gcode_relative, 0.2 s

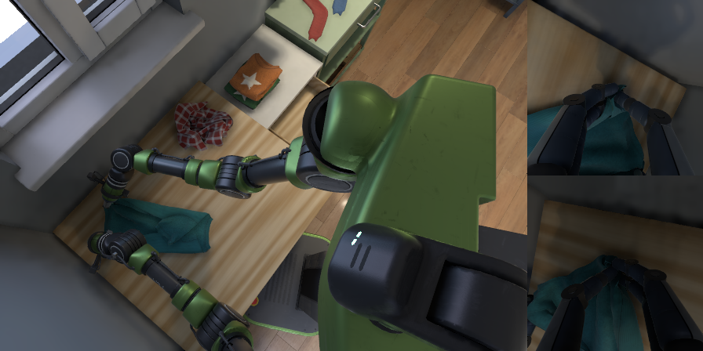R 710 -134 809, 41 16 -90, -7 -98 -20, 0, tips 0 -5 145, 12 4 147, -12 4 147. L 671 42 810, 32 19 -93, 94 -13 30, 0, tips 0 6 145, 12 -4 146, -12 -5 147. Base. Camera 180 4 1918, 3 -28 -96, -98 -20 3

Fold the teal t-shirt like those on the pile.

T1 G91 G1 X-1.0 Y10.9 Z3.4 A3.1 B2.7 C-4.4 S0.0
T2 G91 G1 X3.6 Y-9.8 Z2.5 A-2.5 B1.1 C-0.6 S0.0
